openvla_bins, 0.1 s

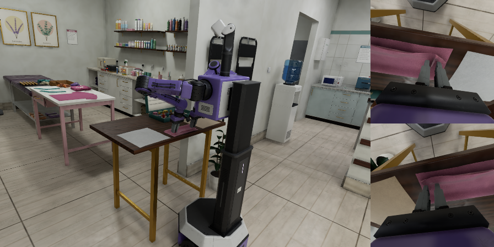R 56 16 1751, -24 85 46, -71 17 -69, 16. L -78 49 1620, -24 86 46, -70 17 -69, 16. Base. Camera 579, 7 -95 -31

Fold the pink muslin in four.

131 128 126 128 128 128 47 131 128 125 129 128 128 49 128 128 128
